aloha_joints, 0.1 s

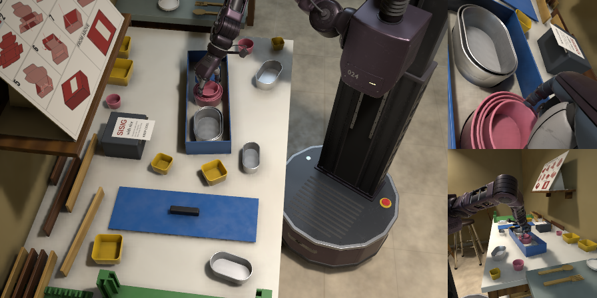R joints 46 114 -77 129 53 -28 49, 316 -415 60, 0 -1 -100, 99 -10 0, 42, tips 13 2 105, 12 75 106, 6 38 53, -9 36 47, -18 35 43. Torso joints 592. Base. Camera 1166 309 1196, -48 -37 -79, -62 79 0
[0.805, 1.997, -1.341, 2.253, 0.917, -0.481, 0.859, 0.52, 0.013, 0.002, 0.105, 0.012, 0.075, 0.106, 0.006, 0.038, 0.053, -0.009, 0.036, 0.047, -0.018, 0.035, 0.043, 0.592, 0.000, 0.000, 0.000]

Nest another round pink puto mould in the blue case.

[0.802, 1.997, -1.336, 2.252, 0.924, -0.482, 0.855, 0.33, 0.013, 0.013, 0.105, 0.013, 0.066, 0.106, 0.006, 0.038, 0.053, -0.009, 0.036, 0.047, -0.018, 0.034, 0.043, 0.592, 0.000, 0.000, 0.000]
